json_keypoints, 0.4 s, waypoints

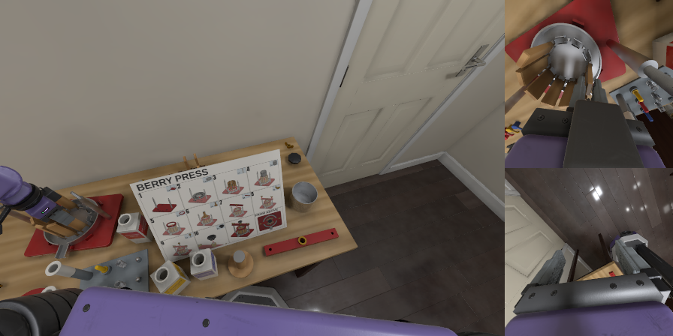R 450 -670 354, 0 0 -100, -100 6 0, 94. L 304 609 120, 0 -1 -100, -37 -93 1, 17. Base. Head 6 54. Camera 123 7 721, 58 6 -81, 10 -100 0
{"right": {"points": [450.5, -670.0, 473.6, 507.2, -672.7, 353.5, 393.4, -666.3, 353.7]}, "left": {"points": [304.7, 609.6, 239.8, 297.4, 591.7, 119.9, 311.2, 625.9, 119.6]}, "base": [0.0, 0.0, 0.000], "head": [0.098, 0.948]}

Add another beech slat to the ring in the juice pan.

{"right": {"points": [450.3, -670.2, 473.5, 507.1, -673.0, 353.4, 393.3, -666.5, 353.6]}, "left": {"points": [315.3, 597.2, 342.5, 309.9, 578.8, 222.6, 320.4, 614.1, 222.4]}}
